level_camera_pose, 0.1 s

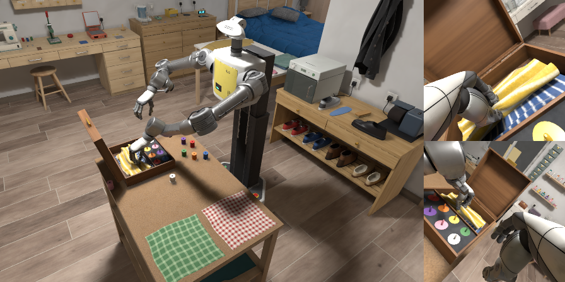R -382 887 1458, -9 99 -10, -65 -14 -74, 59, tips 12 13 134, 25 88 135, 6 88 135, -11 89 131. L -386 1010 1186, -4 100 -2, 85 5 52, 1, tips 17 -41 135, 25 -60 136, 7 -56 136, -12 -52 131. Base. Camera 1054, 1 59 81, 100 -2 0
R404722614491599490435486426059t500500500i500500500m500500500r500500500 L403752546496600498585505552001t500500500i500500500m500500500r500500500 B500500500

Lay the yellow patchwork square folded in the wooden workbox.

R404722614491599490435486426060t500499500i500501500 L403753546492600496585509552000t501494500i500505500m500505500r500501500
